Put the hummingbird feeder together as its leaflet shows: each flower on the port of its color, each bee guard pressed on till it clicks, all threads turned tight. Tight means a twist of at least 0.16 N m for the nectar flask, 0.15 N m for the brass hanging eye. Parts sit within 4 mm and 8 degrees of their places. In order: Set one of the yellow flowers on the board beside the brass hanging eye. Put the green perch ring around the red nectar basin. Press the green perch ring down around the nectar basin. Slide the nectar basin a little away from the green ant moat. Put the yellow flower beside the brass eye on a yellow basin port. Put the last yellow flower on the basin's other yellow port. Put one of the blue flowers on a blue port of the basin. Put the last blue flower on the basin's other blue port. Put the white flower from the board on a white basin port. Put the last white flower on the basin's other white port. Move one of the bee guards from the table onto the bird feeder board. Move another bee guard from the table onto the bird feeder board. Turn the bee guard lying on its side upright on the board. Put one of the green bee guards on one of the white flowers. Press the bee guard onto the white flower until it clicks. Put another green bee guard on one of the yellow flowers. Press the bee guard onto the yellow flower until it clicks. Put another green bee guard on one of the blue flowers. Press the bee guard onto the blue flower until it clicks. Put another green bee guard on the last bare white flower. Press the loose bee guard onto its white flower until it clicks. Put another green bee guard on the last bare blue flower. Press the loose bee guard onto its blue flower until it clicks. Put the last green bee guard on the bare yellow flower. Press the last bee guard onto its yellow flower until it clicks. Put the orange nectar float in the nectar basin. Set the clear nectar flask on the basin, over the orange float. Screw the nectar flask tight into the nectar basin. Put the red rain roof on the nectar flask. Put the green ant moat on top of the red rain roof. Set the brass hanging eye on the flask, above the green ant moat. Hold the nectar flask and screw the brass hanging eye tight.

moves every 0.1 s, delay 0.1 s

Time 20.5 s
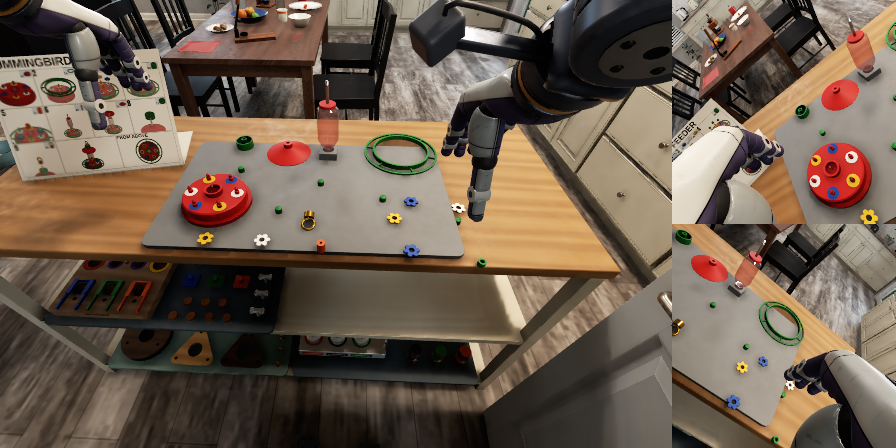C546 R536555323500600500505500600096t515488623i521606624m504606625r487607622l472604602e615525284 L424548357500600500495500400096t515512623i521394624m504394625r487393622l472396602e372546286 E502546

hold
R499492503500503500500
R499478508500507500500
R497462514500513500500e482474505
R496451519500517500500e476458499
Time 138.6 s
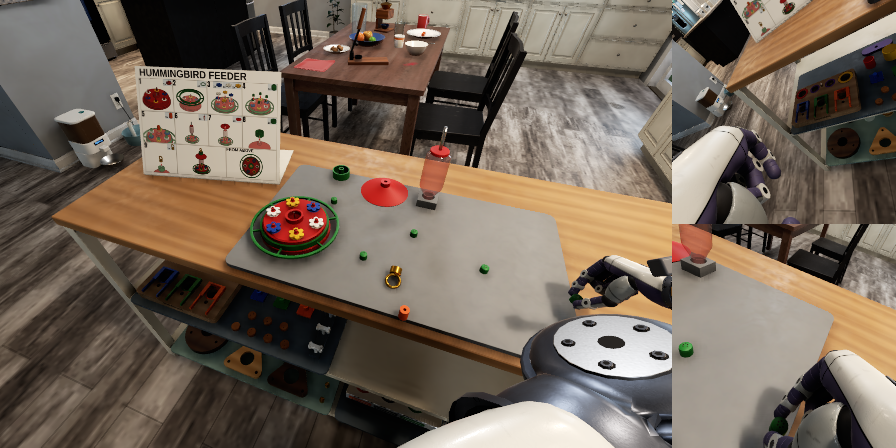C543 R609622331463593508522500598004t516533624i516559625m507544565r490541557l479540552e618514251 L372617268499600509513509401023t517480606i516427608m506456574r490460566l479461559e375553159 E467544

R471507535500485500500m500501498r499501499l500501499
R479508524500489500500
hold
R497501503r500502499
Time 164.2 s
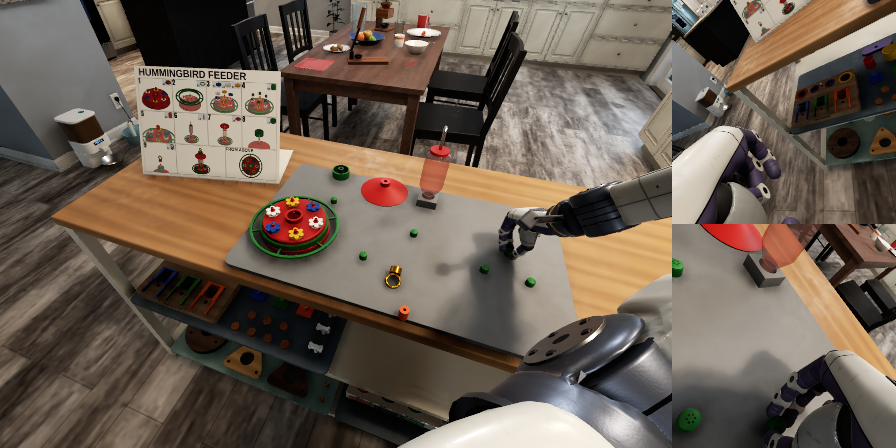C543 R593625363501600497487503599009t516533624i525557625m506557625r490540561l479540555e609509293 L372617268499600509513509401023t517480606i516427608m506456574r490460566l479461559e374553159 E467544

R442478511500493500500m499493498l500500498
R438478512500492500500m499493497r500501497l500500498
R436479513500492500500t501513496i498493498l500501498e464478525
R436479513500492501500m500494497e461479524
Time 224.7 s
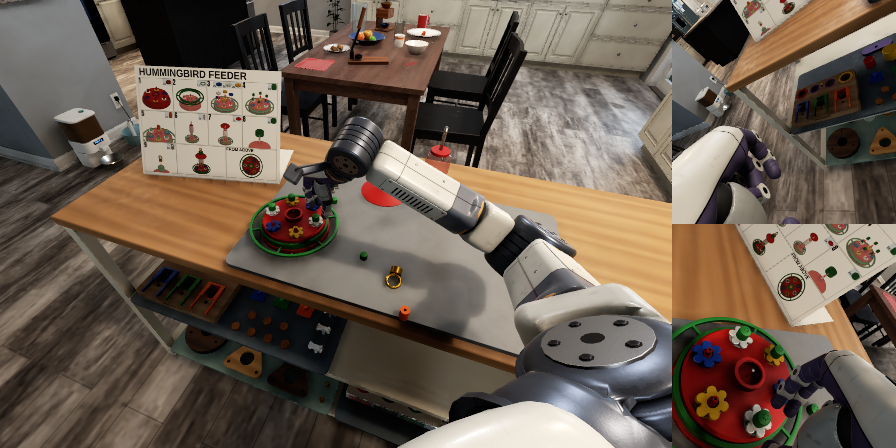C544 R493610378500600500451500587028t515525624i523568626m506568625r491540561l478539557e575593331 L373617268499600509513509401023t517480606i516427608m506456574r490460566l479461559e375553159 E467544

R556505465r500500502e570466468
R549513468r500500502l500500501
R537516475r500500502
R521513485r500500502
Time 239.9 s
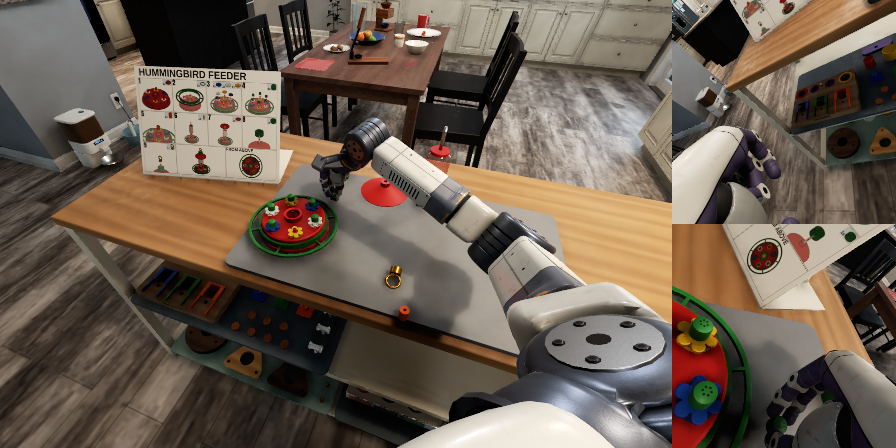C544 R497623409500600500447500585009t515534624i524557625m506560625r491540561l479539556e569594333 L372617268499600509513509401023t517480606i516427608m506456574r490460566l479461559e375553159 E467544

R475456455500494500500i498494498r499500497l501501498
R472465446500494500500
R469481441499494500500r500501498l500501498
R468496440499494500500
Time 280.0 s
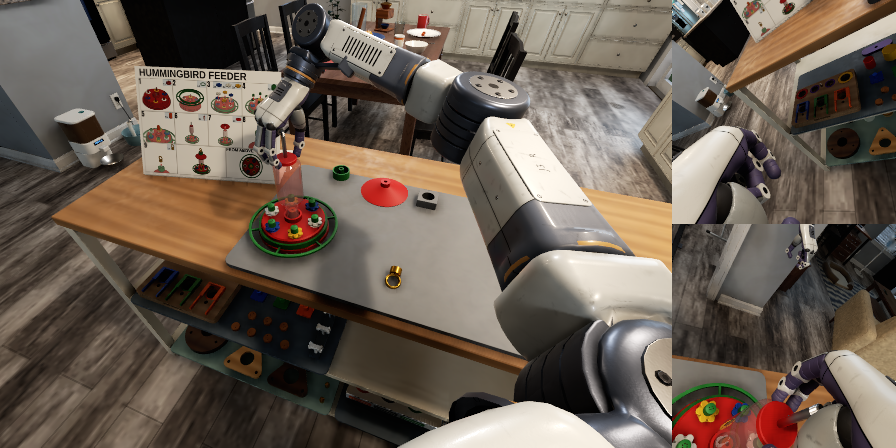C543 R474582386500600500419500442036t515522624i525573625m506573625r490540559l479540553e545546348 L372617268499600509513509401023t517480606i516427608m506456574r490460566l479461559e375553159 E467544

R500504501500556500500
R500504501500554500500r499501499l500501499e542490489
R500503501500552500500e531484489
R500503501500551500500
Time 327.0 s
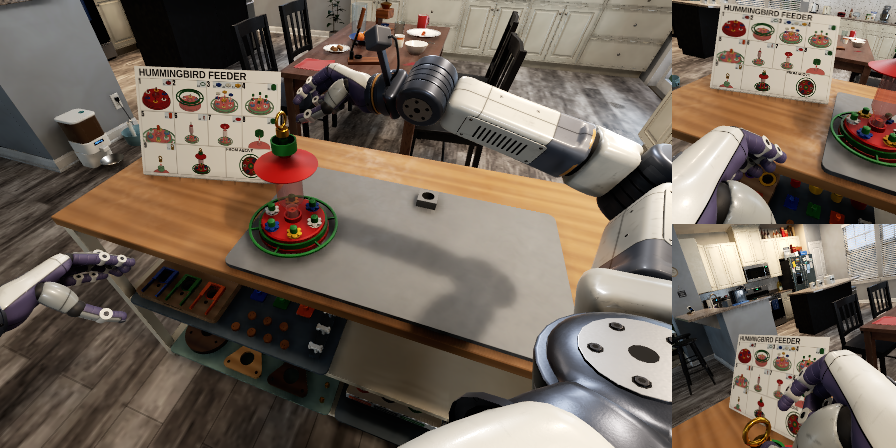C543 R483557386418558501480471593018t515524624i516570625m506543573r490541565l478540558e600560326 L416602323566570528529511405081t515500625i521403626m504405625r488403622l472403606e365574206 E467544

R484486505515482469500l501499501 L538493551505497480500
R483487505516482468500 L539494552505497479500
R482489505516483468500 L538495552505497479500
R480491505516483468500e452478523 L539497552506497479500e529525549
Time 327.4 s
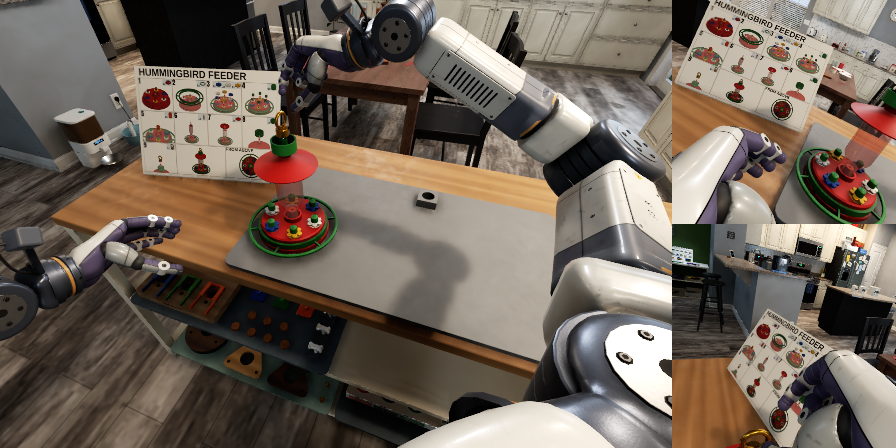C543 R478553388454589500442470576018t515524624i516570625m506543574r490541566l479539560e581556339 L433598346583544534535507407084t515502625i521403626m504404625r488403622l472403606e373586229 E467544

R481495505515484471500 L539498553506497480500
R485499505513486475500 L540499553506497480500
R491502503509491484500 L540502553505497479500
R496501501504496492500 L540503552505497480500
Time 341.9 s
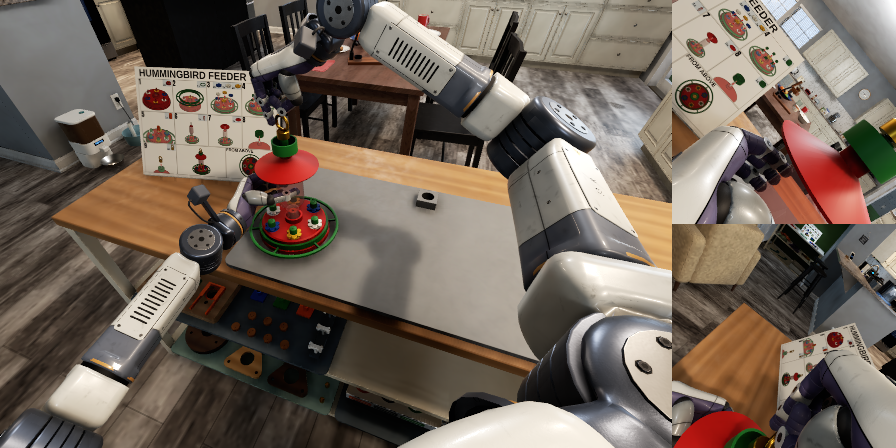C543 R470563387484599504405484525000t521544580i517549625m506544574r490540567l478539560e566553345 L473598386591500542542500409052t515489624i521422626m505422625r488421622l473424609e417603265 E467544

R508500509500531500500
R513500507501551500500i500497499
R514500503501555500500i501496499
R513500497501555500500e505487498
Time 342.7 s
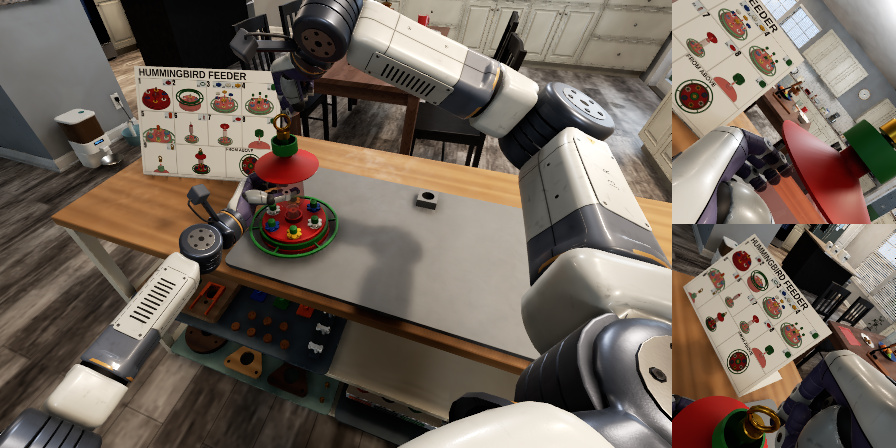C543 R478563387494599515464484592000t521544580i517549625m506544574r490540567l478539560e568547344 L473598386591500542542500409052t515489624i521422626m505422625r488422622l473424609e417603265 E467544

R498498494501522500500
Ri500496498
Ri500497499
hold
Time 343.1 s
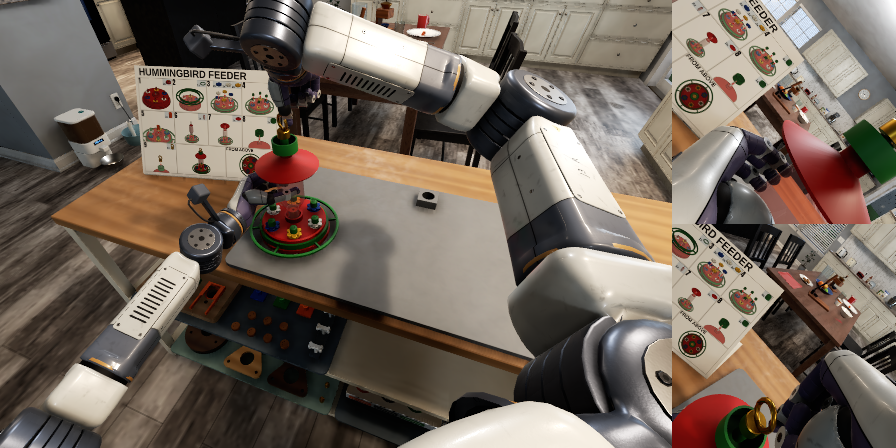C543 R479562385500599517501483599000t521544580i518546624m506544574r490540567l478539560e558545347 L473598386591500542542500409052t515489624i521422626m505422625r488422622l473424609e417603265 E467544

R498501501500492499500i500498499 Ll499501500
R500501502500472499500i500499500
R502501504500452500500e546510489
R503500503500443501500i500501500e550513486
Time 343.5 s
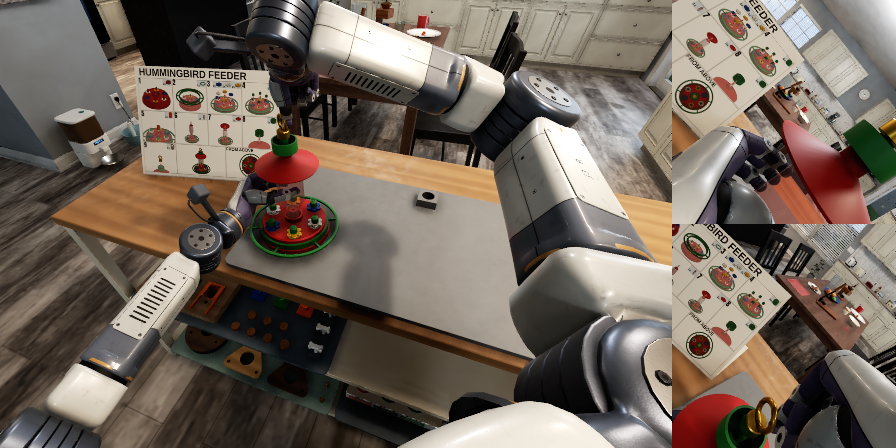C543 R478563385498599517487483598000t521544580i518545624m506544574r490540567l478539560e562546346 L473597386591500542542500409052t515489624i521422626m505422625r488422622l473425609e417603265 E467544

R502500503500442501500i500499500
R500500503500444501500
R499500503500446501500
R498500503500447501500i500501500
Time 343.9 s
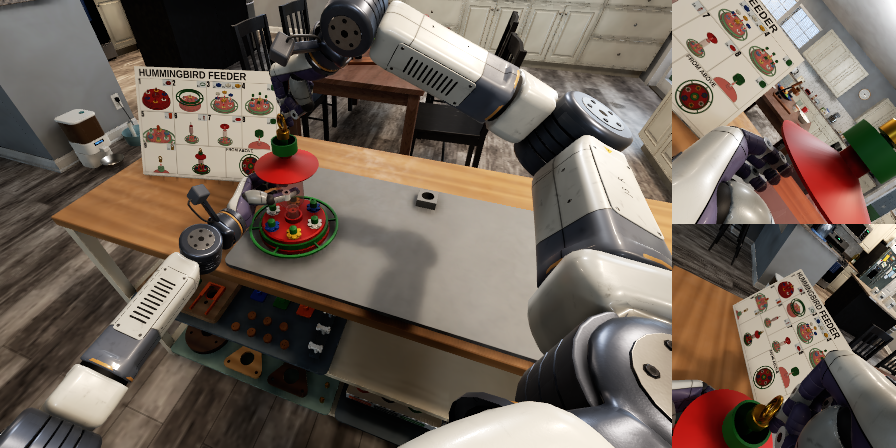C543 R478563386488599511424484563000t521544580i518545624m506544574r490540567l478539560e575551342 L473598386591500542542500409052t515489624i521422626m505422625r488422622l473425609e417603265 E467544

R496500502500450501500i499502501
R494500497500477501500i499503501
R493501491500513501500i499504502e508495497
R492501487500540500500i499505502e519489493
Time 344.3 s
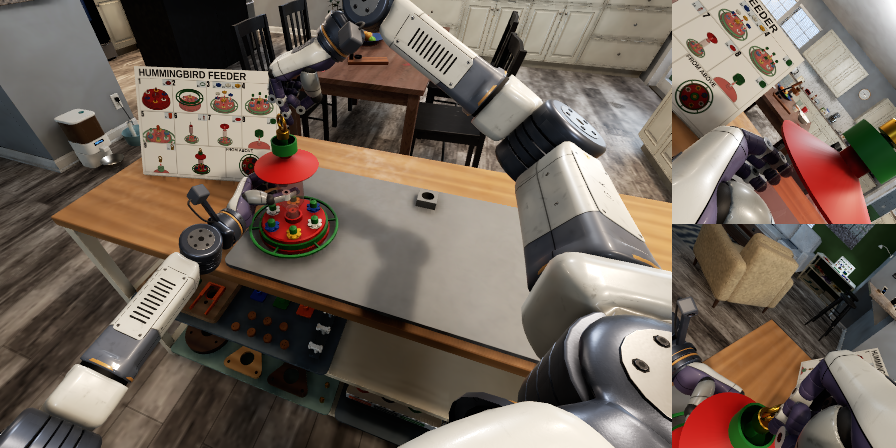C544 R477562385483598502402483513000t521544580i518543623m506544574r490540567l478539560e572553343 L473598385591500542542500409052t516489624i521423626m505422625r488422622l473425609e417603264 E467544

R489502489500548500500i499506502
R485502494501550500500
R483502501501553499500i499505502
R484500506501557500500
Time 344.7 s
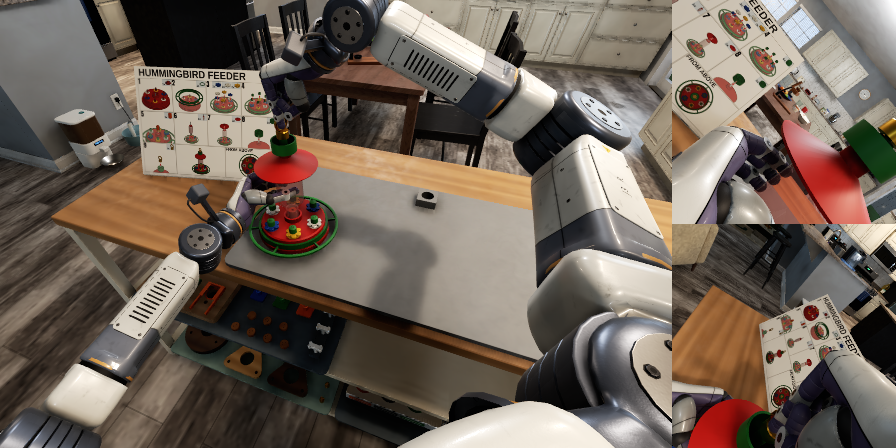C543 R474563383487599510423483561000t521544580i518546624m506544574r490540567l478539560e574550342 L473597386591500542542500409052t515489624i521422626m505422625r488422622l473424609e417603265 E467544

R488499511501560500500i499506502
R493499512501553500500i499505502
R497499508502518500500
R501500503501476500500i499503501e521511497 Lt496477497r500504499l501501500
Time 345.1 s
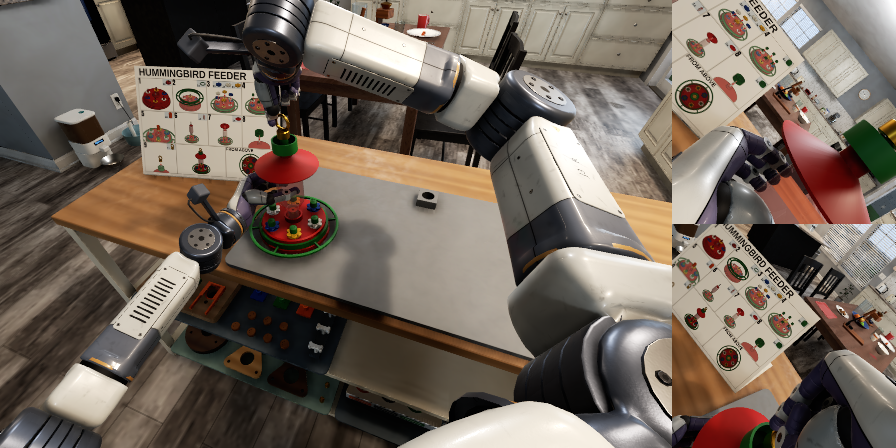C543 R470563386498599516489484598000t521544580i517549625m506544574r490540567l478539560e554545347 L474597386591500542542500409052t515489624i521422626m505422625r488422622l473424609e418603265 E467544

R504500501501449500500i500499500
R504500502501442500500i500497499
R500499503501443501500i500498499
R499499503500444501500i500498499
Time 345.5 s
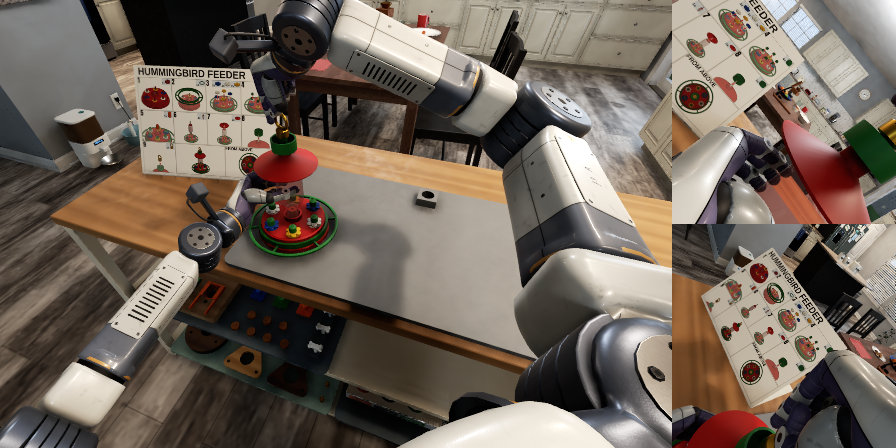C543 R470562386490599512434484573000t521544580i517549625m506544574r490540567l478539560e567550345 L473597386591500542542500409052t515489625i521422626m505422625r488422622l473424609e416602265 E467544

R501499503500445501500i500499500
R502499503500447501500
R503500506500471502500i500502501
R505500509500510501500i500499500
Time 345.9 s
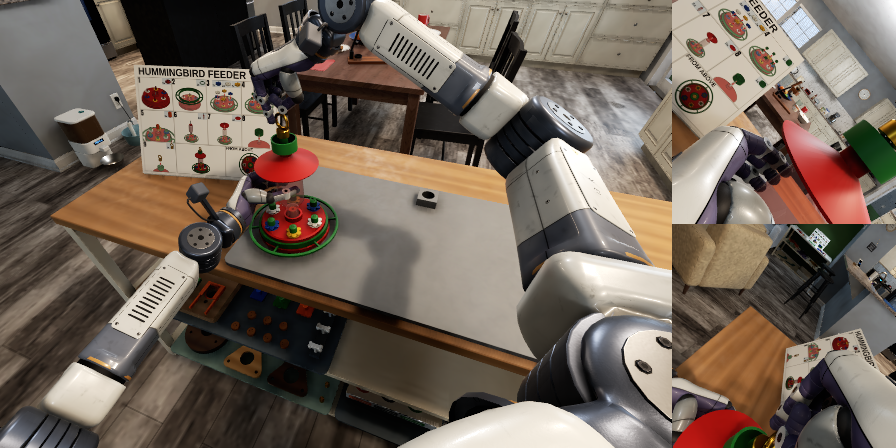C543 R471562387484599503403484520000t521544580i517549625m506544574r490540567l478539560e565553345 L473597386591500542542500409052t515489625i521422626m505422625r488422622l473425609e416603265 E467544

R510501509500542500500i500498499
R512500504501554500500e524488493
R510496501501545501500i501497499e515488495
R503490499501525501500i501496499e502488499
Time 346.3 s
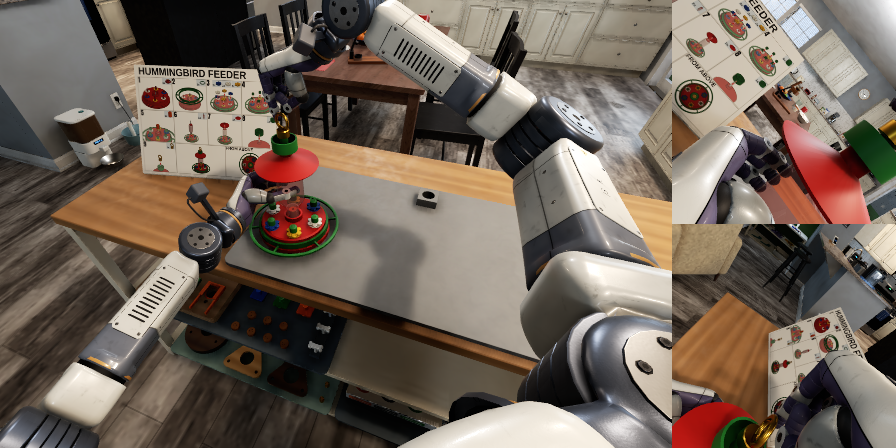C543 R474563390486599508415484551000t521544580i517549625m506544574r490540567l478539560e570552344 L473597386591500542542500409052t515489625i521422626m505422625r488422622l473425609e417603265 E467544

R500484500i500498499
R499479501i500499500
R500480501i500501500
R500488500i500502501
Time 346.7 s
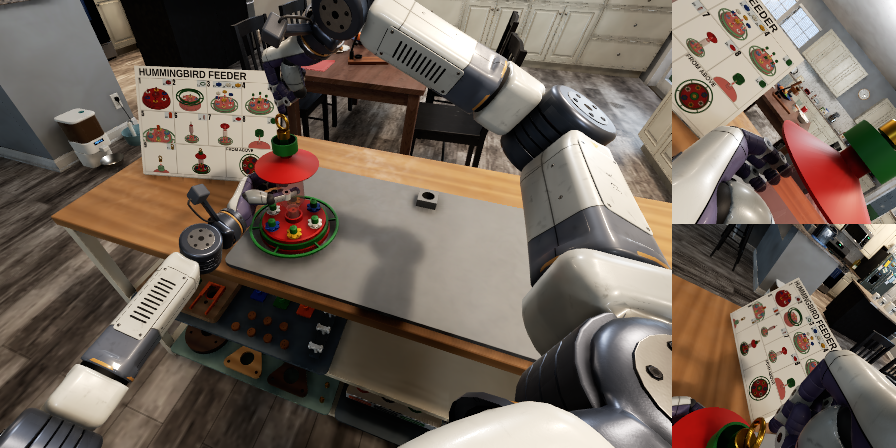C543 R475556390487598512429482568000t521544580i518546624m506544574r490540567l478539560e570548344 L473598386591500542542500409052t515489625i521422626m505422625r488422622l473425609e417603265 E467544

hold
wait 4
R500501501
hold
Lt497476496m499507499r500503500l499501500
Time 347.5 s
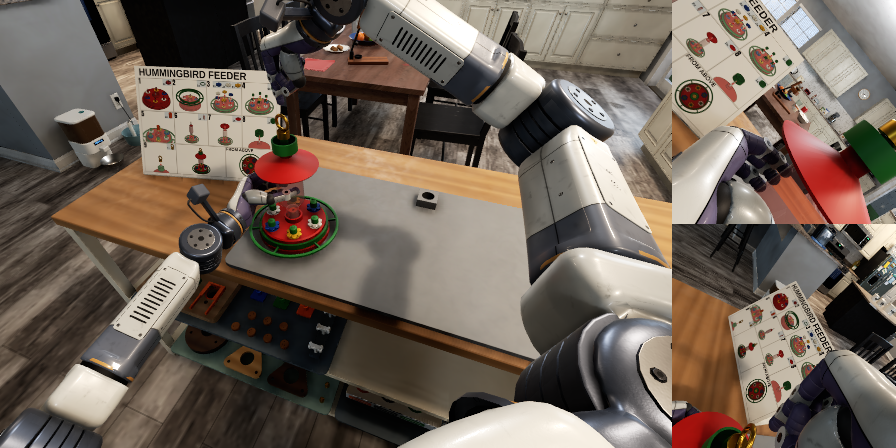C543 R475555390487598512429483568000t521544580i518547624m506544574r490540567l478539560e569547344 L473598386591500542542500409052t515489625i521422626m505422625r488422622l473425609e417603265 E467544

R499500501
hold
hold
R498499499500492500500
R497497497500483500500
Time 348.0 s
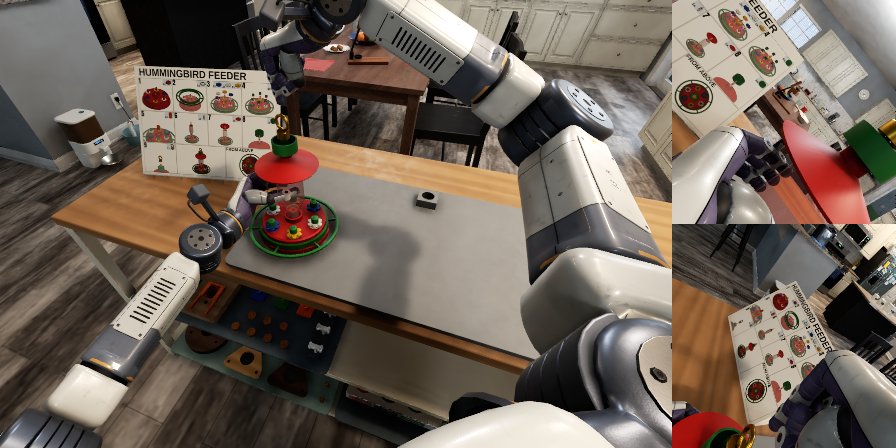C543 R475555390487598512428483568000t521544580i518547624m506544574r490540567l478539560e569547344 L473598386591500542542500409052t515489625i521422626m504422625r488422622l472425609e417603265 E467544

R495496496500474500500
R494497495500469500500
R492497494500466500500
R492499493500467500500
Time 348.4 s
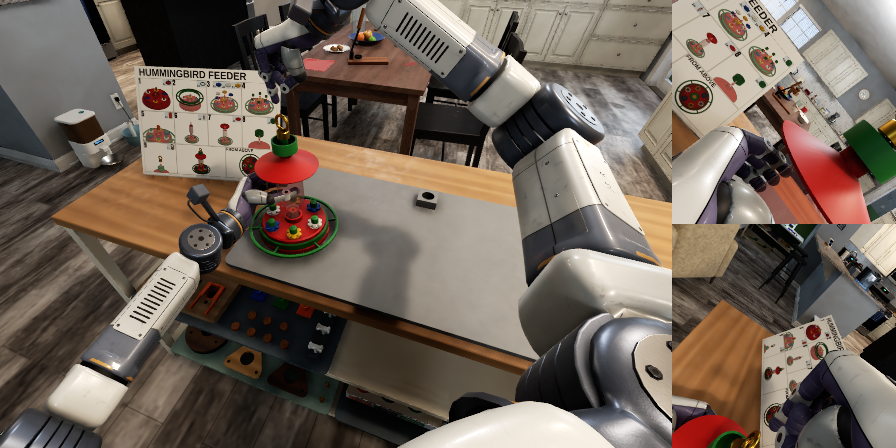C543 R472553387484598506407483533000t521544580i518547624m506544574r490540567l478539560e566549345 L473598386591500542542500409052t515489625i521422626m504422625r488422622l472425609e417603265 E467544

R492501494500470500500
R494502496500476500500
R496502498500485500500
R499501499
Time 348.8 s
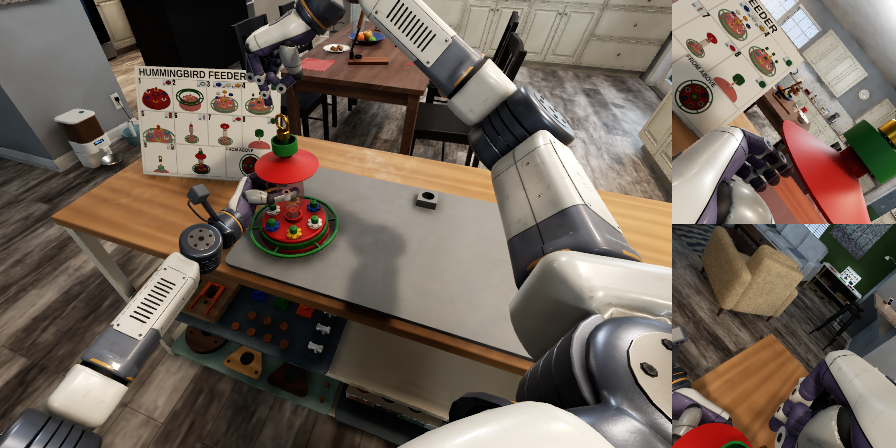C543 R470553385483598501402483501000t521544580i518547624m506544574r490540567l478539560e560550347 L473598386591500542542500409052t515489625i521422626m504422625r488422622l472425609e417603265 E467544

hold
hold
hold
R499505501
R499510501
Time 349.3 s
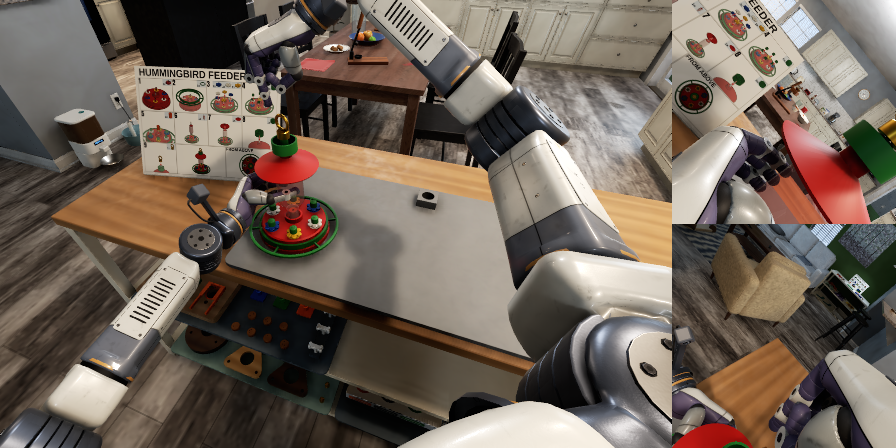C543 R470553385483598500402483500000t521544580i518547624m506544574r490540567l478539560e559551347 L473598386591500542542500409052t515489625i521422626m504422625r488422622l472425609e417603265 E467544

R500513501e505504499
R500512501e504503500
R500513501e504503499
R500513501
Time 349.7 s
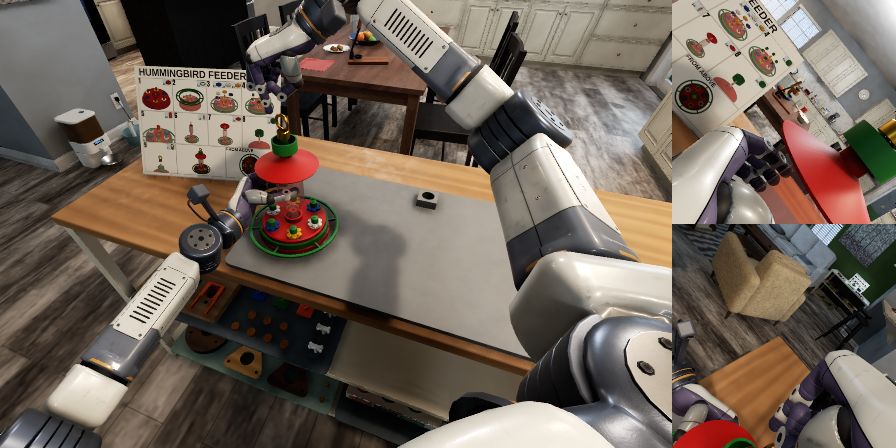C543 R470557385483598501402483500000t521544580i518547624m506544574r490540567l478539560e561552346 L473598386591500542542500409052t515489625i521422626m504422625r488422622l472425609e417603265 E467544

R500513501
R501511502499503500500
R505508508499519500500
R510504514500536500500
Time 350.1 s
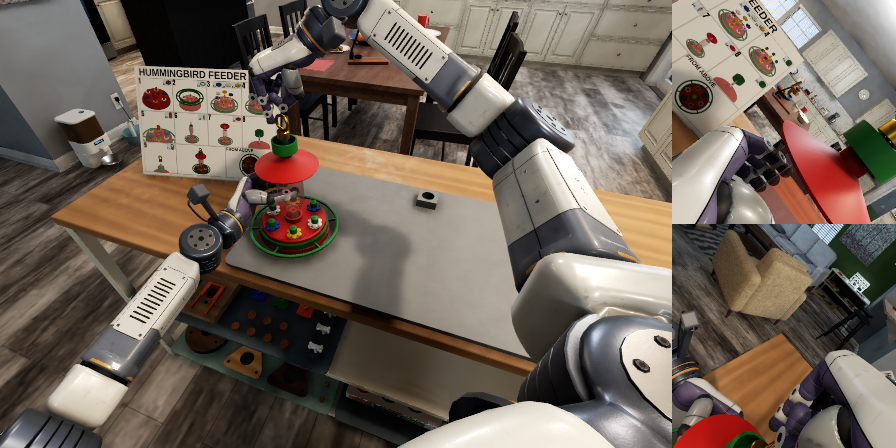C543 R470562385483598500402483501000t521544580i518547624m506544574r490540567l478539560e562554346 L473598386591500542542500409052t515489625i521422626m504422625r488422622l472425609e417603265 E467544

R513501512501548500500
R514501507500553500500
R513501499500555500500i499500500e507497498
R513500494500557500500
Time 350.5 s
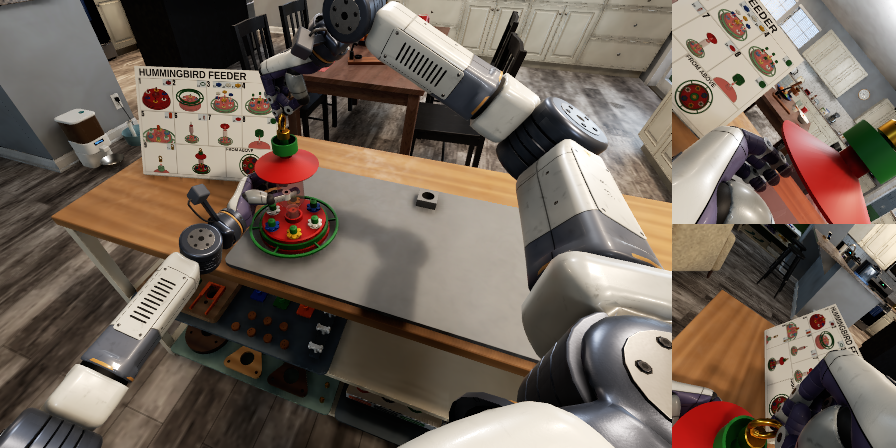C543 R474563389486599509417483554000t521544580i518548625m506544574r490540567l478539560e571552343 L473598386591500542542500409052t515489625i521422626m504422625r488422622l472425609e417603265 E467544

R509500490500559500500
R504499487500560500500e460482510
R500500489501534500500i500497499
R500499496501491499500i500496499 Lt496477496m501507498l501501500
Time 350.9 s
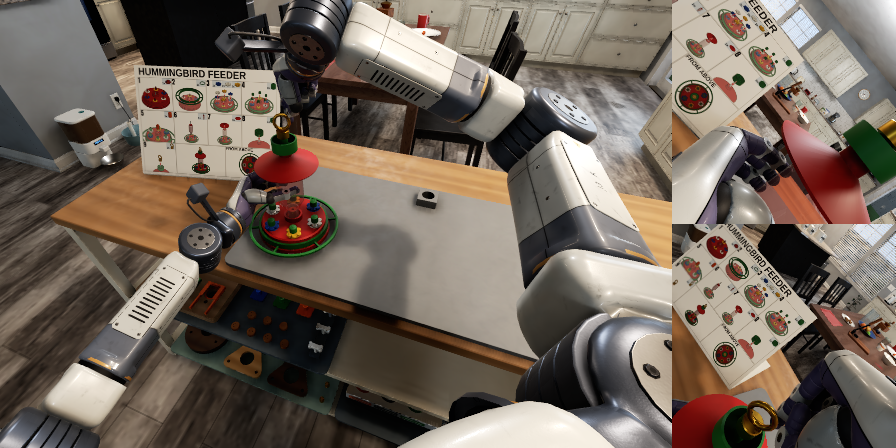C543 R479563386496599516478483596000t521544580i517550625m506544574r490540567l478539560e564549345 L473597386591500542542500409052t515489625i521422626m504422625r488422622l472425609e416603265 E467544

R502501502499457499500
R504501503499443499500i501496499
R501500502500441500500i500497499
R499499502500443501500
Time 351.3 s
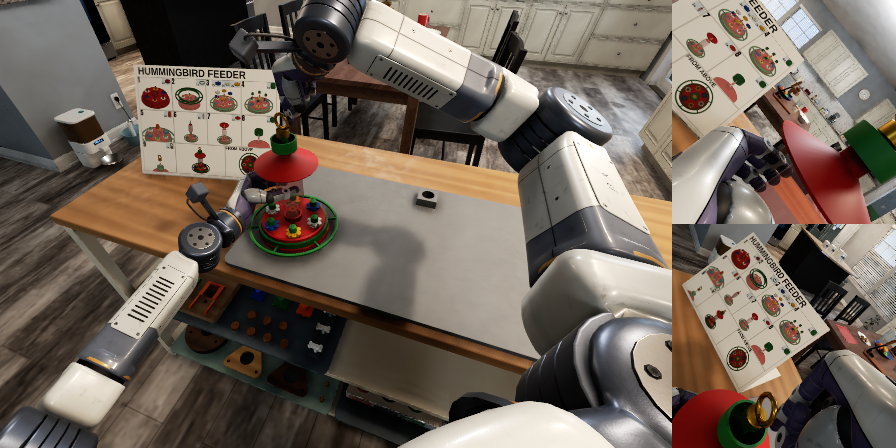C543 R479562385492599514448484584000t521544580i517547624m506544574r490540567l478539560e571550343 L473597386591500542542500409052t515489625i521422626m505422625r488422622l473425609e416602265 E467544

R498500502499445501500
R497500502499445501500
R494500500500458501500
R493500495500494501500i500501500
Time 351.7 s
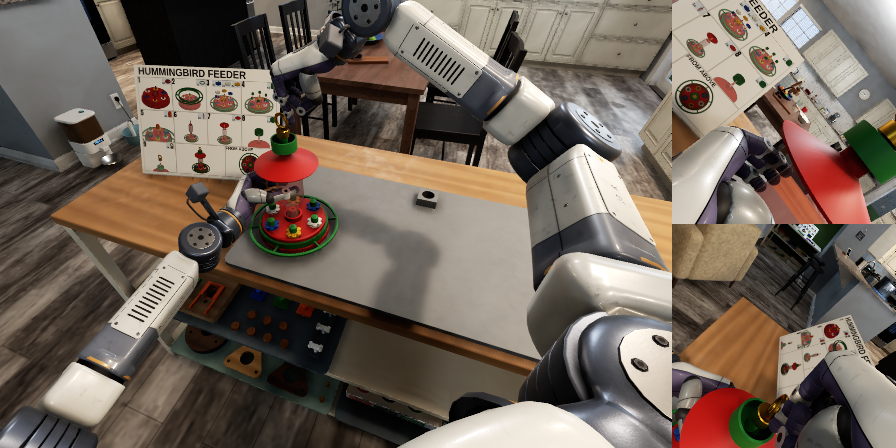C543 R479562386485599504405484527000t521544580i517546624m506544574r490540567l478539560e573554343 L473597386591500542542500409052t515489625i521422626m505422625r488422622l473425609e416602265 E467544

R492500489500529500500
R491500488500548500500i499502501
R488500492501550501500e499494501 Le501501499
R489496497501538501500i499502501e489498504 Le501500499
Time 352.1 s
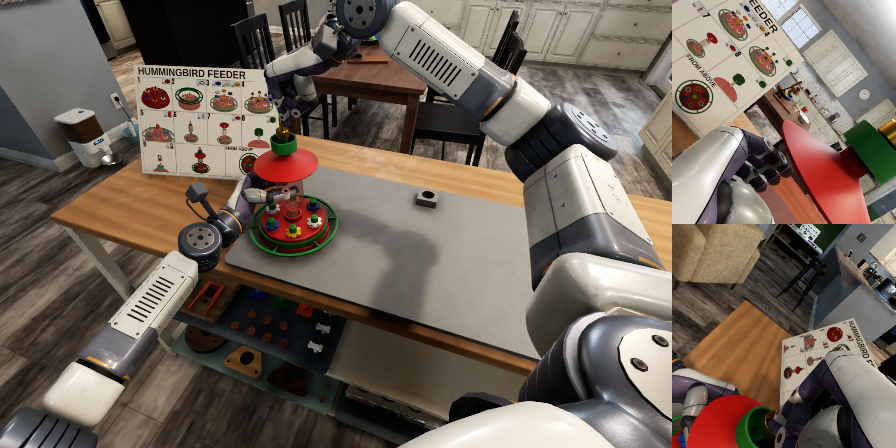C543 R476562383485599506411484542000t521544580i518545623m506544574r490540567l478539560e573554342 L473597386591500542542500409052t515489624i521423626m505422625r488422622l473425609e416602265 E467544

R493490499501520501500i499505502
R498482501i499506502
R500477501i499506502
R500480501i499505501
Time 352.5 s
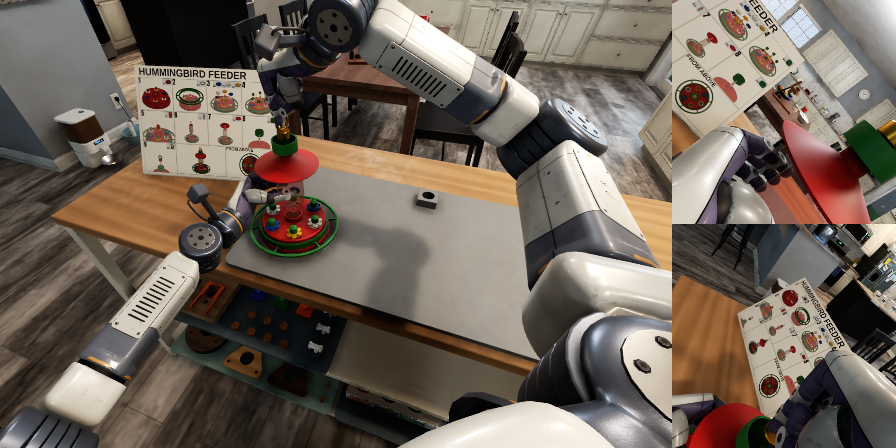C543 R474559382487599512430483569000t521544580i517546624m506544574r490540567l478539560e570553344 L473597386591500542542500409052t515489624i521423626m505422625r488422622l473425609e416602265 E467544

Ri500501500
Ri500499500
Ri500498500
hold
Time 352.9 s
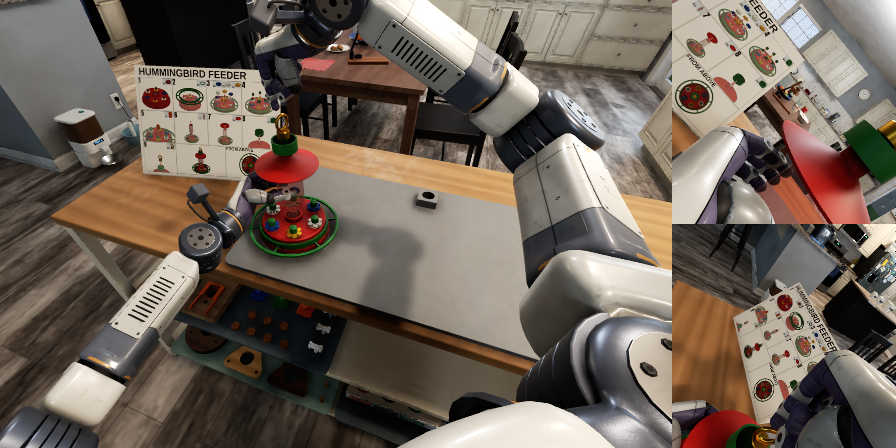C543 R474554382487598512430483569000t521544580i517550625m506544574r490540567l478539560e569551344 L473597386591500542542500409052t515489624i521423626m505422625r488422622l473425609e416602265 E467544

Ri500499500
Rt500500511i499511503m500500507
Rt498488534i500531505m499504526
Rt495461543i503546502m499528545
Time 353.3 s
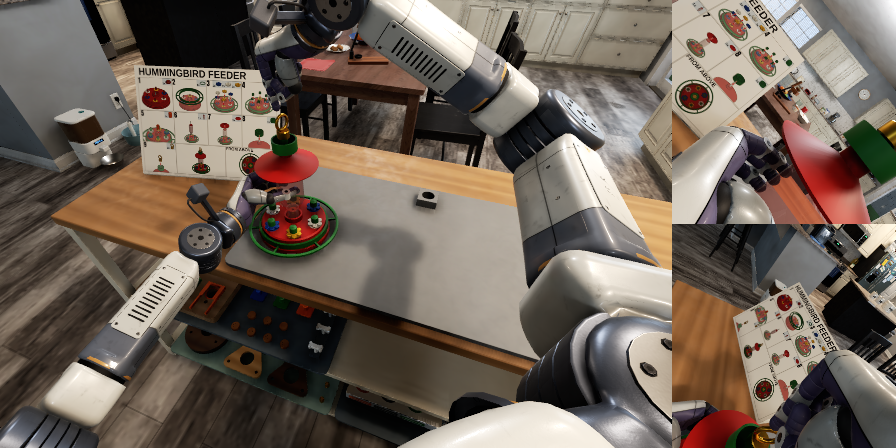C543 R474554382487598512430482569000t521545586i516554626m506544578r490540567l478539560e569551344 L473597386591500542542500409052t515489624i521423626m505422625r488422622l473425609e416602265 E467544

Rt495449531i506544497m498552541l501500500
Rt497456511i506531495m500556524
Rt499475499i505515496m503535506
Rm502517500
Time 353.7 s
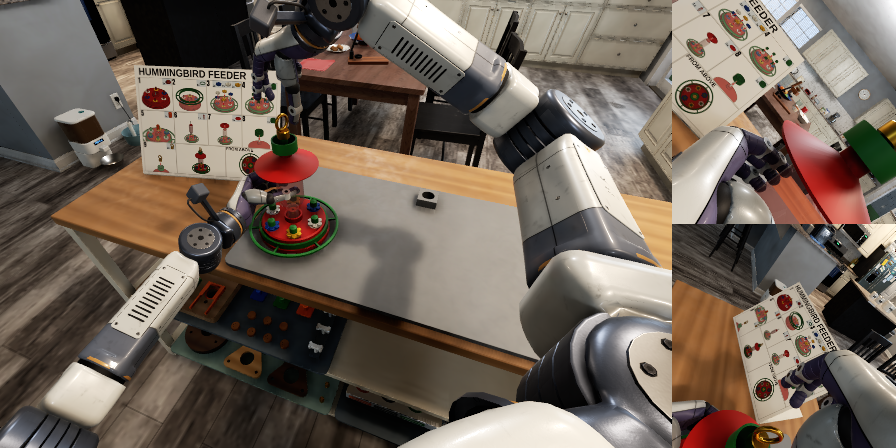C543 R474554382487598512430483569082t515498625i521601626m504589625r490540567l479539560e569551344 L473597386591500542542500409052t515489624i521423626m505422625r488422622l473425609e416602265 E467544

hold
hold
Ll499501500
R499502502499501498500t500508501i500493500m500491500
